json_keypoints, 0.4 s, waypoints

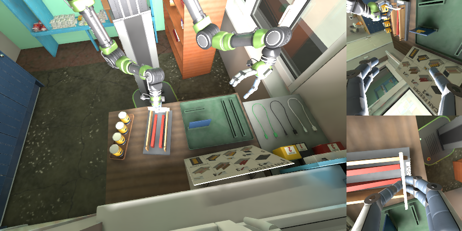R 486 -53 918, -9 1 -100, -90 42 8, 1, tips 0 -10 145, 12 8 146, -12 8 147. L 674 312 1140, 19 -80 -56, 34 59 -73, 109, tips 0 64 146, 12 -62 147, -12 -62 147. Base. Camera 956 -114 1734, -42 14 -90, 38 92 -4
{"right": {"points": [496.1, -54.0, 1037.4, 494.9, -57.1, 917.0, 476.1, -48.4, 918.8], "thumb": [0.0, -9.6, 145.1], "index": [11.5, 8.4, 146.4], "middle": [-11.5, 8.3, 146.9]}, "left": {"points": [650.8, 408.3, 1207.2, 695.5, 350.1, 1092.5, 651.9, 273.7, 1186.5], "thumb": [0.0, 63.7, 145.9], "index": [11.5, -62.2, 147.2], "middle": [-11.5, -62.1, 147.1]}, "base": [0.0, 0.0, 0.000]}

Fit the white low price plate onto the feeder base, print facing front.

{"right": {"points": [495.2, -55.8, 1032.0, 494.2, -57.1, 911.6, 476.1, -48.7, 913.3], "thumb": [0.0, 2.7, 139.6], "index": [11.5, -1.4, 141.9], "middle": [-11.5, -2.5, 142.6]}, "left": {"points": [650.8, 408.4, 1207.1, 695.5, 350.2, 1092.3, 651.8, 273.6, 1186.7], "thumb": [0.0, 64.0, 145.8], "index": [11.5, -62.5, 147.1], "middle": [-11.5, -62.4, 147.1]}}
